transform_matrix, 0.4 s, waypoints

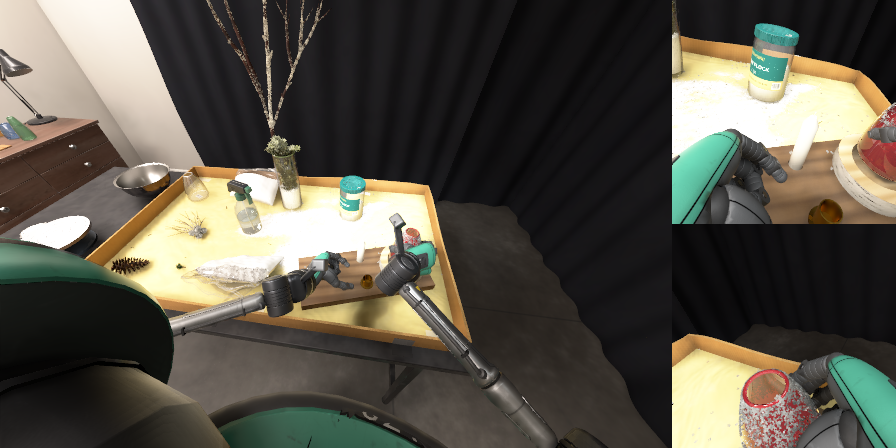R 526 -19 110, 68 34 -65, 44 -90 -1, 68, tips 15 6 124, 21 87 125, 4 91 125, -13 88 122, -28 84 109. L 405 115 76, 34 -67 -66, -89 -45 0, 33, tips 15 -13 124, 15 -80 126, 6 -44 75, -10 -40 66, -21 -39 60. Base. Head 20 44. Camera 79 28 592, 67 25 -70, 34 -94 0
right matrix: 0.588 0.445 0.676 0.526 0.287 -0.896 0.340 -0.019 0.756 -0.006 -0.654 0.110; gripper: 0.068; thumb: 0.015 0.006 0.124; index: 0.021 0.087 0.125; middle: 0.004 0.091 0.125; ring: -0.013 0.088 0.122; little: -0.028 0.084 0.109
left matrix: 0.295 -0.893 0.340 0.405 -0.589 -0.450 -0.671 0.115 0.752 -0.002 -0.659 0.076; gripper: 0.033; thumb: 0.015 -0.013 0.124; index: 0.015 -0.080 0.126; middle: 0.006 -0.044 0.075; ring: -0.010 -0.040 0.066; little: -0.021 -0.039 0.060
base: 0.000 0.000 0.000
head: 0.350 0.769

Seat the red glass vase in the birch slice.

right matrix: 0.588 0.445 0.676 0.525 0.287 -0.896 0.340 -0.020 0.756 -0.006 -0.654 0.110; gripper: 0.053; thumb: 0.016 0.030 0.122; index: 0.020 0.074 0.125; middle: 0.004 0.083 0.124; ring: -0.012 0.084 0.122
left matrix: 0.298 -0.892 0.340 0.404 -0.584 -0.452 -0.674 0.115 0.755 0.003 -0.656 0.076; gripper: 0.034; thumb: 0.015 -0.014 0.124; middle: 0.006 -0.044 0.074; ring: -0.010 -0.040 0.067
